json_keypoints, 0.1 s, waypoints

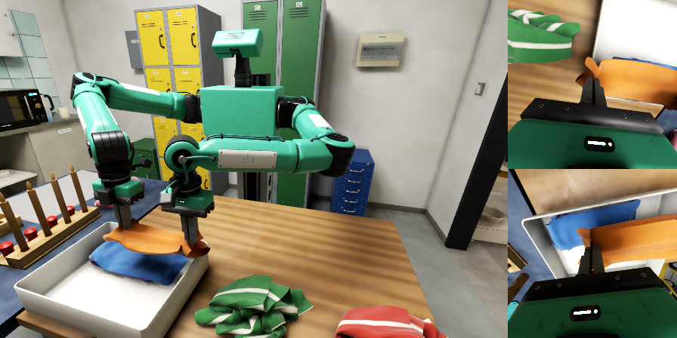R 665 -133 146, 5 1 -100, 0 100 1, 3. L 669 63 148, 5 1 -100, -1 -100 -1, 3. Base. Camera 1081 338 516, -89 -25 -38, -27 96 0
{"right": {"points": [658.7, -134.0, 265.7, 665.1, -144.8, 145.8, 665.1, -121.7, 145.9]}, "left": {"points": [662.9, 62.1, 267.4, 668.8, 51.7, 147.5, 669.0, 74.3, 147.7]}, "base": [0.0, 0.0, 0.000]}

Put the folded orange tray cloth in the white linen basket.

{"right": {"points": [688.3, -156.8, 265.5, 687.7, -167.6, 145.4, 688.7, -143.3, 145.7]}, "left": {"points": [691.5, 41.2, 268.0, 691.8, 31.0, 148.0, 692.7, 51.8, 148.1]}, "base": [-0.2, 0.0, 0.000]}
